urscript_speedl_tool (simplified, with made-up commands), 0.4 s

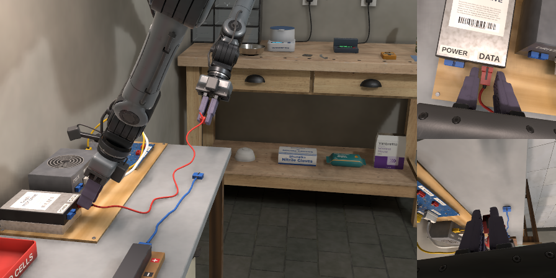R -11 457 1505, -30 81 -51, 94 16 -30, 14. L -261 512 1087, -46 88 8, 17 0 99, 26. Base. Camera 562, 0 33 95, 100 0 0

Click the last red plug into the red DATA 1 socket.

right: speedl(in_tool([0.000, 0.000, 0.000, 0.00, 0.00, 0.00]), a=5)
right: rq_move(255)
left: speedl(in_tool([-0.011, 0.018, -0.117, -0.05, 0.00, 0.07]), a=5)
left: rq_move(39)
set_base([0.000, 0.000, 0.000])
